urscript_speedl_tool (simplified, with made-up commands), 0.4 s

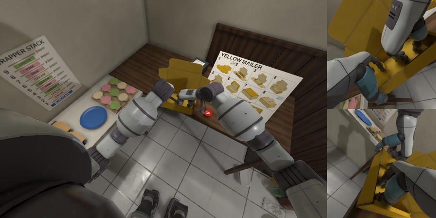R 141 696 499, 9 97 22, -87 -3 49, 25, tips 21 34 154, 29 80 155, 6 81 154. L 2 666 514, -24 97 9, -33 0 -94, 45, tips 14 -10 153, 38 -99 154, 8 -50 80. Base. Camera 1522, 0 84 55, 100 0 0

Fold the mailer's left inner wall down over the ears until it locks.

right: speedl(in_tool([0.000, -0.002, 0.001, 0.00, 0.00, 0.00]), a=5)
right: rq_move(198)
right: set_thumb([-0.001, 0.002, -0.003])
right: set_index([0.000, 0.003, -0.003])
right: set_middle([0.000, 0.000, 0.000])
left: speedl(in_tool([-0.040, 0.004, 0.002, 0.00, -0.07, -0.02]), a=5)
left: rq_move(160)
left: set_thumb([0.000, 0.000, 0.000])
left: set_index([0.000, 0.000, 0.000])
left: set_middle([0.000, 0.000, 0.000])
set_base([0.000, 0.000, 0.000])
